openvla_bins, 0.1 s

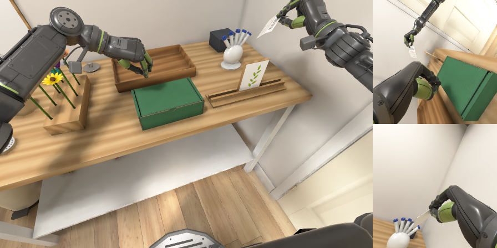R 302 -338 544, -34 -34 88, -3 -93 -37, 0, tips 14 41 123, 23 50 125, 6 54 125, -10 42 57, -22 41 51. L -136 -167 564, 24 32 92, -97 12 22, 0, tips 14 -43 121, 23 -49 125, 5 -51 126, -10 -41 61, -22 -40 54. Base. Camera 1286, 0 -64 -77

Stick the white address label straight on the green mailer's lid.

128 128 127 128 128 128 1 128 128 128 128 128 128 128 128 128 128 128 128 128 128 128 128 128 127 129 128 128 0 128 128 128 128 128 128 128 128 128 128 128 128 128 128 128 128 128 128
